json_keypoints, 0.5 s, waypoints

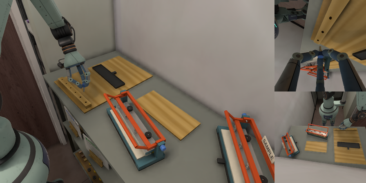R 345 169 102, 0 -53 -85, 100 0 0, 13, tips 0 -14 146, 14 7 146, -13 7 146. Base. Camera 97 -504 614, 50 59 -63, 77 -63 3
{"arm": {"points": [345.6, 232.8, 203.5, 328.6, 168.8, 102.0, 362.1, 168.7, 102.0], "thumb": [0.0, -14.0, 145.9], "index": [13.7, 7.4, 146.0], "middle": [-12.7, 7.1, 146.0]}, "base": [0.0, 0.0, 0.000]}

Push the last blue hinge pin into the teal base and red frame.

{"arm": {"points": [383.3, 223.3, 199.8, 367.7, 142.2, 112.1, 384.6, 150.0, 104.2], "thumb": [0.0, -5.2, 141.3], "index": [1.8, 1.1, 139.3], "middle": [-1.2, 0.8, 139.5]}, "base": [0.0, 0.2, 0.000]}
